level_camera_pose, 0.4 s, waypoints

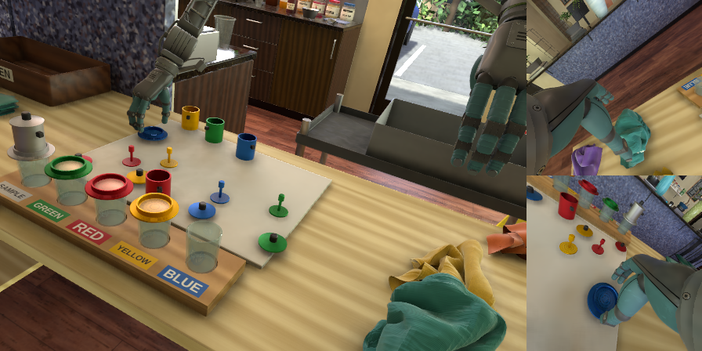R -235 420 956, 0 100 0, -58 0 -82, 72, tips 15 3 124, 24 90 125, 7 90 125, -10 41 66. L 267 148 413, 0 100 0, 45 0 89, 96, tips 15 12 123, 21 -106 124, 4 -106 125, -13 -107 122. Camera 471, 8 49 87, 99 -15 0
R441605489500600500442500418072t500500500i500500500m500500500r500500500 L567537353500600500545500589096t500500500i500500500m500500500r500500500

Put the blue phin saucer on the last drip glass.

R442610489500600500442500418072
